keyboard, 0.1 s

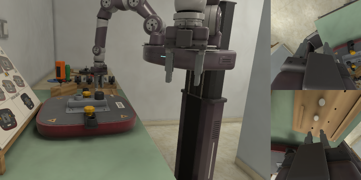R -219 280 1251, 0 100 0, 74 0 67, 28. L 121 83 492, 0 100 0, -93 0 37, 58. Base. Camera 1156, 1 23 97, 100 -4 0

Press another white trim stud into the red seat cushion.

R> a5 f3 w11
